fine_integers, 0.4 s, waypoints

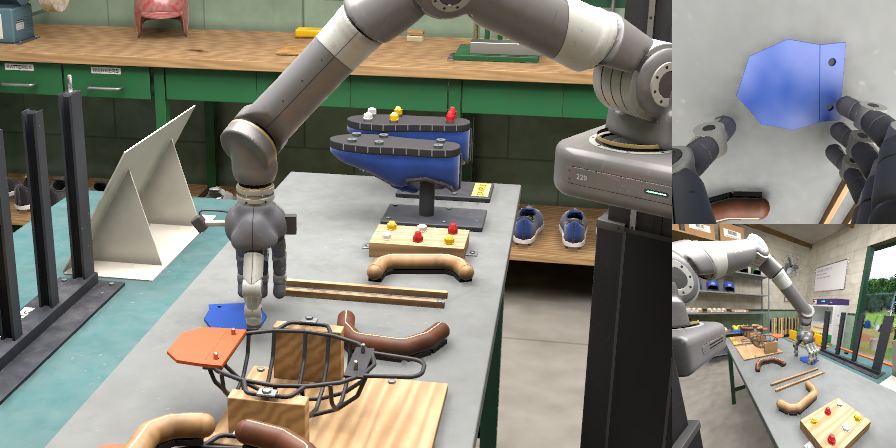R 482 -434 36, -2 -2 -100, -77 -64 3, 104, tips 0 -65 176, 30 63 178, 0 62 178, -30 62 178. Base. Camera 1663 796 746, -71 -63 -32, -67 75 0
48197,-43406,3587,28220,-13212,-83,10406,0,-6501,17585,3034,6283,17800,0,6235,17817,-3034,6212,17818,0,0,0

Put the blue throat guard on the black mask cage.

49721,-46878,3230,29096,-11342,-113,10364,0,-6448,17582,3034,6250,17820,0,6259,17818,-3034,6245,17816,58,0,0
